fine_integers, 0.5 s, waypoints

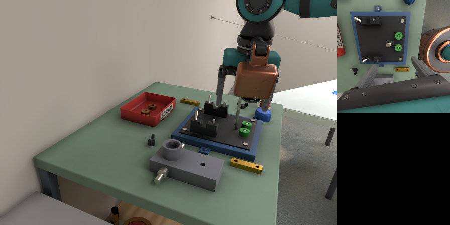R 664 89 970, 4 -6 -100, -87 -49 0, 93. Camera 467 611 1190, 56 -71 -43, -77 -63 4
66358,8861,96990,26783,-15737,1018,9311

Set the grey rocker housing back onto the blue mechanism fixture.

68187,17893,96057,15911,-26750,295,9313
